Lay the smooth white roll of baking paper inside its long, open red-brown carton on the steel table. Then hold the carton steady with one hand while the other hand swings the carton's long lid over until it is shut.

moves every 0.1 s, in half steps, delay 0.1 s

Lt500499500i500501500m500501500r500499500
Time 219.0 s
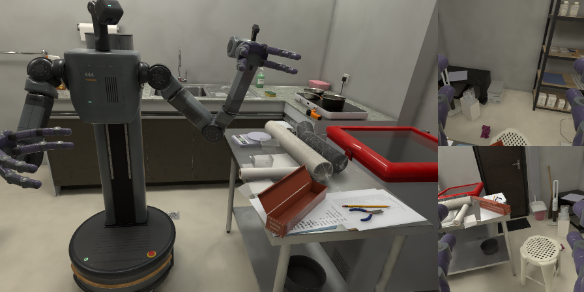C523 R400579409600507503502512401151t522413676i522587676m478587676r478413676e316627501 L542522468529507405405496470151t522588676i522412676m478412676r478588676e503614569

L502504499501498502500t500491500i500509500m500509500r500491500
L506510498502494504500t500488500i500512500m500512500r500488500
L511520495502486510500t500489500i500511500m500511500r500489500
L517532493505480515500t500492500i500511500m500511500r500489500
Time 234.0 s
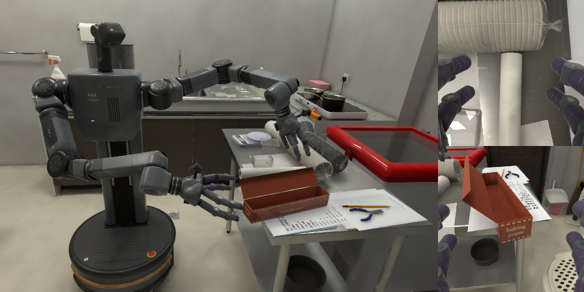C523 R520630448597521508508500400151t522414676i522586676m478586676r478414676e361632493 L593618525546588507516500401099t522559676i522441676m478440676r478559676e512553613

R499536498e500538500 L500534500e500540500
R500528500e499536498 L500528500e500538500
R499514503e501526497 L498516501e500526500
R498504501
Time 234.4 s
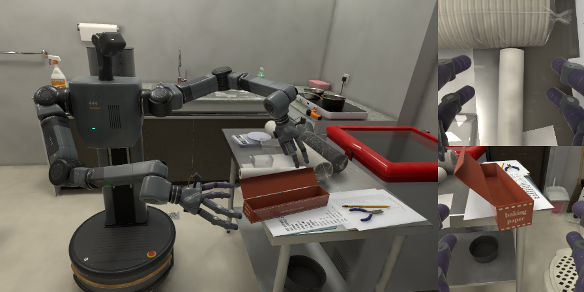C523 R520639448597521508508500400151t522414676i522586676m478586676r478414676e361642493 L593626525546588507515500401099t522559676i522441676m478440676r478559676e511563613

hold
hold
hold
R500500500
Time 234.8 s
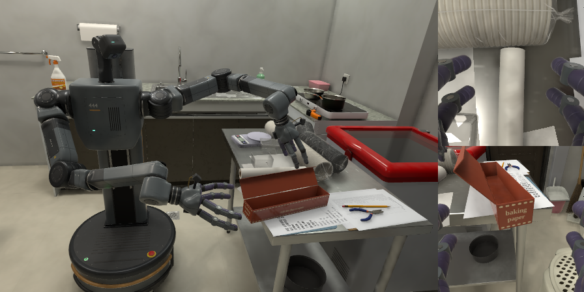C523 R520638448597521508508500400151t522414676i522586676m478586676r478414676e361642493 L593626525546588507516500401099t522559676i522441676m478440676r478559676e511563613

Re489486479
Re477474462
Re475468458 L499498498
Re479464461
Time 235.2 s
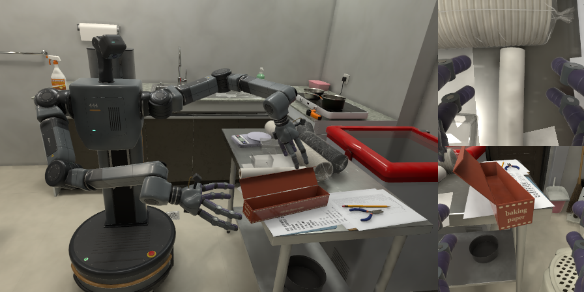C523 R520638448597521508508500400151t522414676i522586676m478586676r478414676e358639489 L593626525546588507516500401099t522559676i522441676m478440676r478559676e511563613

Re482462464 L500500500
Re483460466
Re486458467
Re488456468
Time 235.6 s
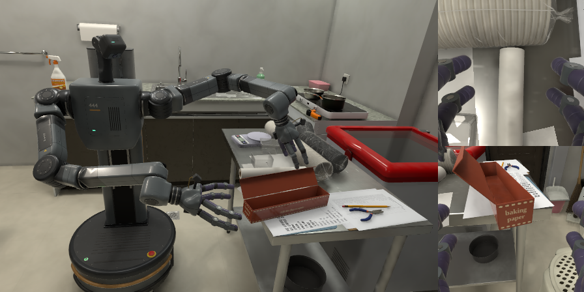C523 R520638448597521508508500400151t522414676i522586676m478586676r478414676e354631481 L593626524546588507516500401099t522559676i522441676m478440676r478559676e511563613

R501500502e493458473 Lt500495500i500502500m500503500r500497500
R509500505e505472487 L501508502t500494500i500504500m500504500r500495500
R521502508e520486502 L503518501m500504500
R540504517e540488511 L506534499i500504500m500504500r500495500
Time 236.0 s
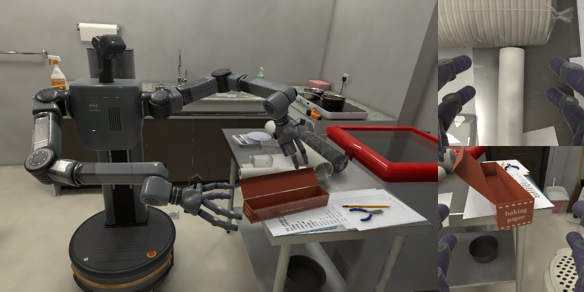C523 R521638448598521508508500400151t522414676i522586676m478586676r478414676e353623475 L593626525546588507516500401094t522555676i522442676m478442676r478557676e511564613

R555504522e555482515 L509548500i500504500m500505500r500495500
R563504525e563484525 L509554500i500504500r500495500
R563504525e565488533 L509554500t500496500i500504500m500505500r500495500
R548504520 L506542499i500504500m500505500r500495500
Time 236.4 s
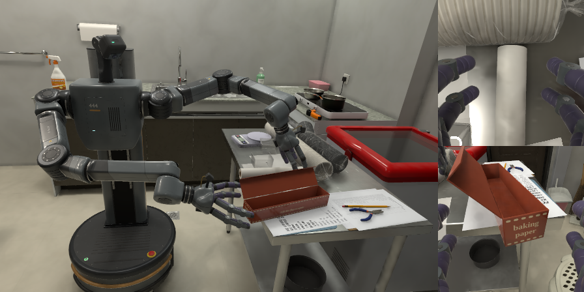C523 R532639452597521508508500400151t522414676i522586676m478586676r478414676e364620479 L595636525546588507516500401087t522553676i522447676m478447676r478552676e513565612

R532502512500502500500 L504526498t500495500i500505500m500505500r500495500
R515502504 L500512500t500495500i500505500m500505500r500495500
Lt500495500i500505500m500505500r500495500
Lt500495500i500505500m500505500r500495500
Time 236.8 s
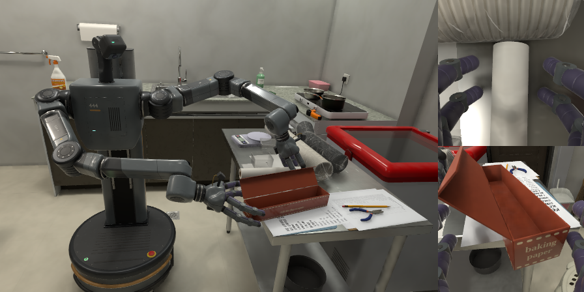C523 R540640456598521508508500400151t522414676i522586676m478586676r478414676e372619484 L596643524546588507515500401075t522547676i522452676m478453676r478546676e514565610

Lt500495500i500505500m500505500r500495500
Lt500495500i500505500m500505500r500495500
Rm500497500r500503500 Lt500495500i500505500m500505500r500495500
Rm500495501r500509502 Lt500495500i500506500m500505500r500495500
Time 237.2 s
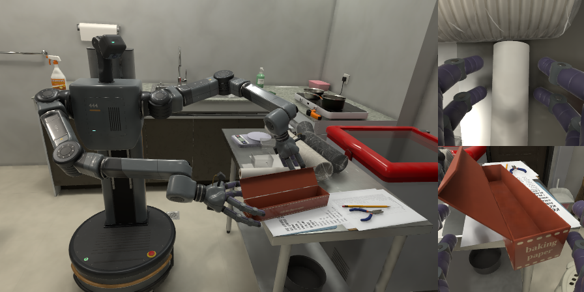C523 R540640456598521508508500400151t522414676i522586676m478586676r478414676e372619484 L596643524546588507515500401064t522541676i522458676m478459676r478540676e513565610

Rm500495500r500520505 Lt500495500i500506500m500505500r500495500
Rm500494501r500520505 Lt500495500i500506500m500506500r500495500
Rm500494500r500520504 Lt500494500i500506500m500506500r500495500
Rm500494500r500520502 Lt500494500i500506500m500506500r500495500
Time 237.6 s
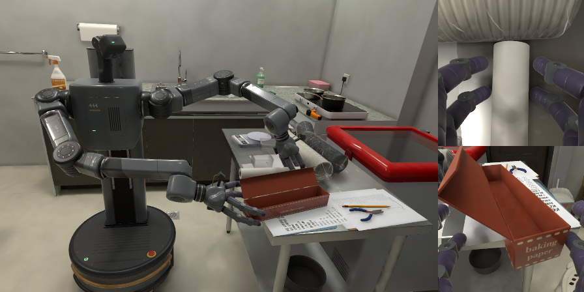C523 R540640456598521508508500400151t522414676i522586676m478580677r478433681e372619484 L596643524546588507516500401051t522535676i522464676m478465676r478534676e513565610

Rm500494500r500520501 Lt500494500i500506500m500506500r500495500
Rm500494500r500520500 Lt500494500i500506500m500501500r500495500
Rm500494500r500520499 Lt500499500i500506500r500499500
Rm500494500r500520498 Lt500490497i500515496m500516496r500486496
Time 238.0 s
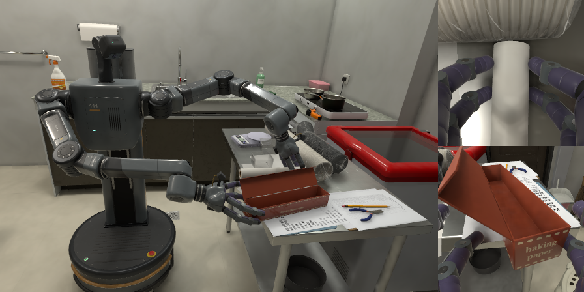C523 R540640456598521508508500400151t522414676i522586676m478573677r478453682e372619484 L596643524546588507515500401041t522529676i522470677m478468677r478531676e513565610

Rm500494499r500520497 Lt500477491i500533486m500535486r500468487
Rm500495499r500519496 Lt500466484i500547475m500549475r500452476
Rr500519495 Lt500466484i500547475m500549475r500452476
Rr500518494 Lm500548476
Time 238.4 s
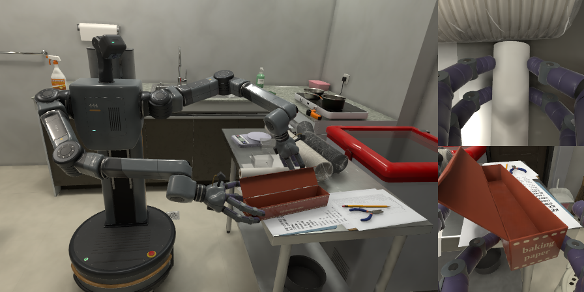C523 R540640456598521508508500400151t522414676i522586676m478565676r478477679e372619484 L596643525547588507515500401036t522528676i522472676m478471676r478529676e513565610

Rm500496500r500518493
Rm500491501r500518493
R497496499m500485502r500518493
Rm500482502r500518492
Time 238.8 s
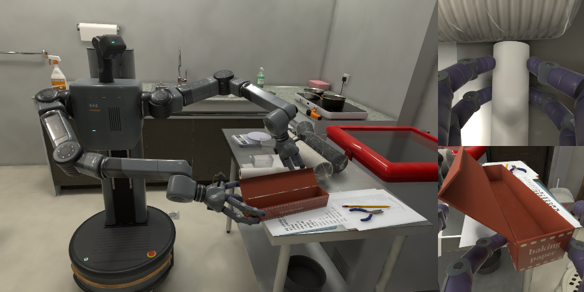C523 R540640456598521508508500400151t522414676i522586676m478571675r478486677e372619484 L596643524547588507515500401035t522527675i522472676m478471676r478529675e513565610

Rm500481502
Rm500481502
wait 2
Le498486496
Le496470491
